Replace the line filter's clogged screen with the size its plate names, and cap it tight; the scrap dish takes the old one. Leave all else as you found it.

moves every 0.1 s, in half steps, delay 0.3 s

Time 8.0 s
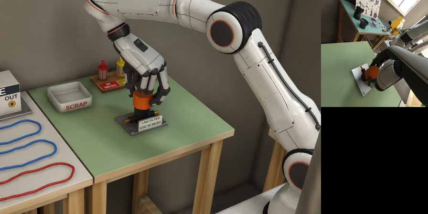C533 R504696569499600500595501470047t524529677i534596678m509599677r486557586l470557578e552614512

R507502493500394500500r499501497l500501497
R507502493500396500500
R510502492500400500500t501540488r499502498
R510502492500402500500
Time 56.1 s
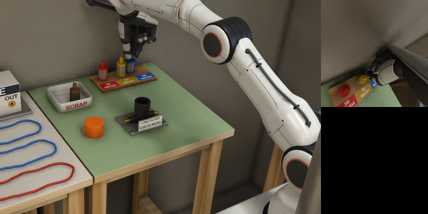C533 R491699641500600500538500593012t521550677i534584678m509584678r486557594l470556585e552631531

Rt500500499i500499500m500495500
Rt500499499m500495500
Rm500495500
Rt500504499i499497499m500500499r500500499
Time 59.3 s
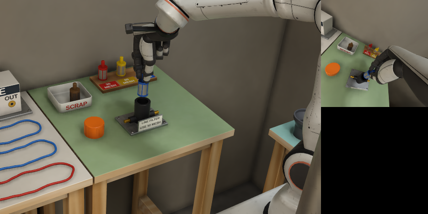C533 R504679569500600501467499594002t520555676i534579678m509577678r486559586l470557578e598587477

R502502501
hold
R503500499
hold
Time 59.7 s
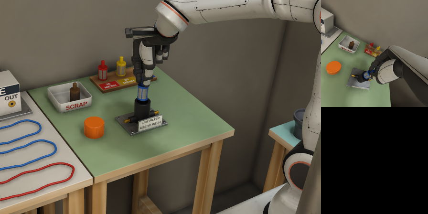C533 R504682569500600500466500594002t520555676i534579678m509577678r486559586l470557578e597587478

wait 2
R502500494509500501500t502504499m499499499
R505500489516500501500
R504502491
R502504497504498501500
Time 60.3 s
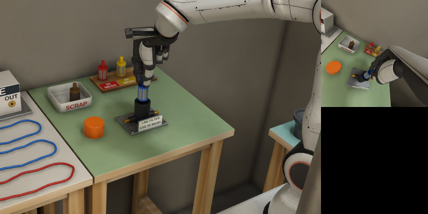C533 R504682569500600501467500594002t520555676i534579678m509577678r486559586l470557578e597587478

R502510501
R503510499500500500500
R503510499
R501510498
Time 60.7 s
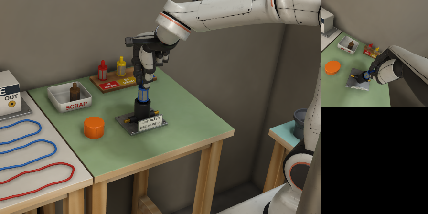C533 R504683568500600508466493594001t521555676i534579678m508577677r486559586l470557578e599587476

R503508499
R503502499
hold
hold
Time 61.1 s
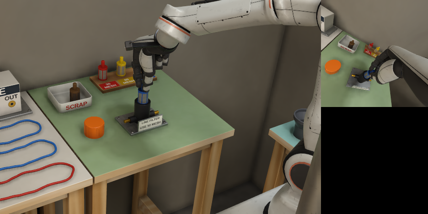C533 R504686568500600508466493594001t521555676i534579678m508577677r486559586l470557578e598587476

R503508499
R503518499i499496499r500500499l500500499
R503526499
R502526501
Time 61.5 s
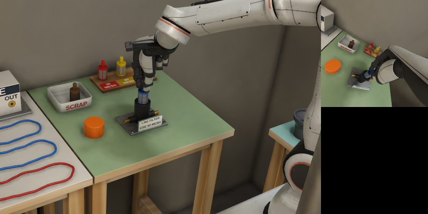C533 R504686568500600508466493594001t521555676i534579678m508577677r486559586l470557578e598587477

R503524499r500501499
R501520498t502505499l501501499
R501518498t502506498i499495498m500499499r500501498
R502514501t502507498m500498499r500501497l500501498
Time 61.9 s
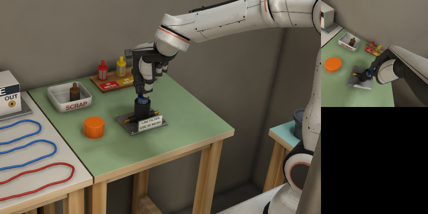C533 R504692568500600508466493594001t521555676i534579678m508577677r486558585l469557577e596587478

R503510499i499494498r499501497l500501497
R503508499r499501497
Rt502507498l500501498
Rt503508498i498493498r500501498
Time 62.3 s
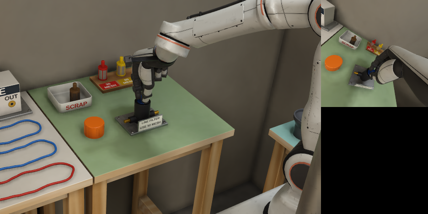C533 R504695568500600508466493594000t521556676i534579678m508576677r486560583l469558576e595588479

Rt503509497m500498499
Rl501500499
Rt502506498i499494498
Rt501502500i500498499m500499500l500500501
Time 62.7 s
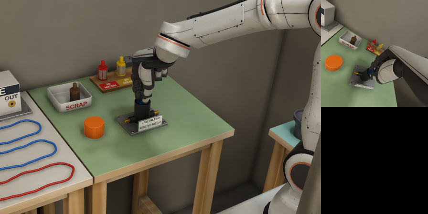C533 R504695568500600508466493594000t521557676i534579679m508576677r486561580l469559573e595588479

Rt500499500i500501500m500501500l500500501
Rt500499500i500502500m500502500
Rt500498500i499502500m500503500
Rt500497500i499502500m500503500
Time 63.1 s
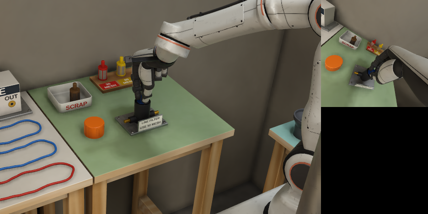C533 R504695568500600508466493594000t520556676i534579679m508576677r486561580l468559573e595588479

Rt500492501i500505500m500507501r500499502l501499502
Rt501484501i500512500m500514501r500500505l500500504
Rt501475501i500515499m500517501r500499506l501498506
Rt501468500i500515499m500517500l500499505
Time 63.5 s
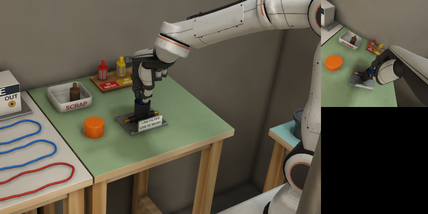C533 R504696568500600508466493594004t520556675i534583679m508579677r486561580l468559573e595588479

Rt500477500i500515499m501516500r500496506l502497505
Rt500486500i500515500m501520500r500497505l501498504
Rt500494501i500511500m500513500r500498505l501499504
Rt500498501m500506501r500500503
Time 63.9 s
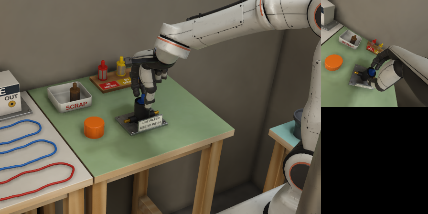C533 R504696568500600508466493594051t522527676i534600678m508599677r486559587l469557580e594588479

hold
Rm500499500r500501501
hold
R503496499r500500501
hold
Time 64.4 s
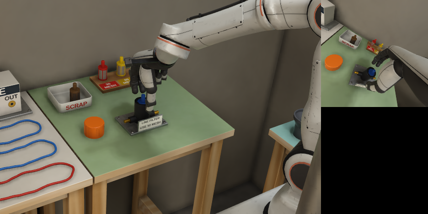C533 R504696568500600508466493594074t521518677i534614678m509614678r486557593l469556585e594588479

R502494501
hold
R501496498
R501494498
R503492499
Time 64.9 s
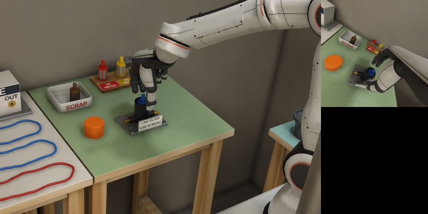C533 R504696568500600508466493594074t521518677i534614678m509614678r486557594l469556585e595588479

R502490501
R502486501496500499500
R499476502493500500500
R488460497490500501500
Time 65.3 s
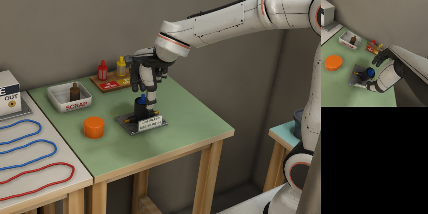C533 R504695568500600508466493594074t521518677i534614678m509614678r486557594l469556585e595588479

R473452487490500501500
R447466472493500500500
R424488460
R413502455
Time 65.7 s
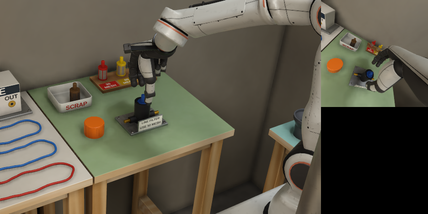C533 R503689567500600502466498594074t521518677i534614678m509614678r486557594l470556585e596587479

R413504455
R417516455
R424530460
R448544470
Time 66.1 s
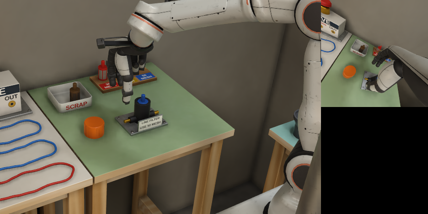C533 R486686559500600500466500594074t521518677i534614678m509614678r486557594l470556585e589589481

R470552483
R490546493
R499534497
R503522499
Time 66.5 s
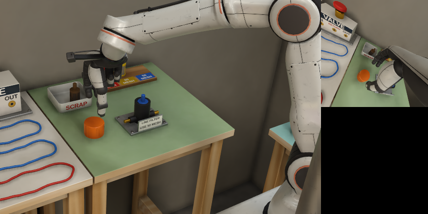C533 R471694551501600500467500594074t521518677i534614678m509614678r486557594l470556585e577592484

R503514499
hold
R503502499
hold
